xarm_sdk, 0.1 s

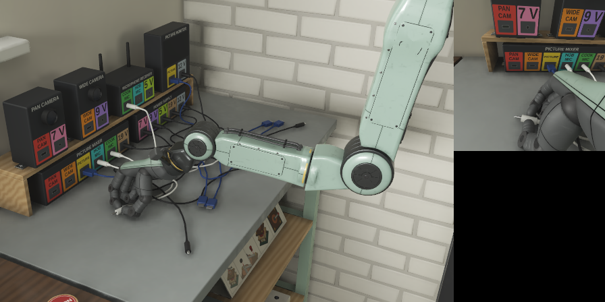R 623 159 -2, 19 49 -85, 93 -36 0, 0, tips 23 40 128, 25 66 131, 8 53 88, -14 48 78. Base. Camera -47 1004 707, 39 -80 -46, -90 -45 2
arm.set_servo_cartesian([623.0, 158.8, -2.1, 179.8, -31.8, 69.1])
arm.set_gripper_position(0)
arm.move_thumb(23.0, 40.4, 128.3)
arm.move_index(24.9, 66.1, 130.6)
arm.move_middle(8.1, 52.7, 87.9)
arm.move_ring(-13.6, 48.2, 78.0)
base.move(0.0, 0.0, 0.0)

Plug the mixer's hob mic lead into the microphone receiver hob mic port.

arm.set_servo_cartesian([622.0, 158.7, -4.1, 180.0, -31.9, 68.9])
arm.move_thumb(22.8, 45.4, 126.8)
arm.move_index(25.5, 60.8, 128.5)
arm.move_middle(8.1, 52.7, 83.9)
arm.move_ring(-13.6, 48.2, 74.0)
base.move(-0.1, 0.0, 0.0)
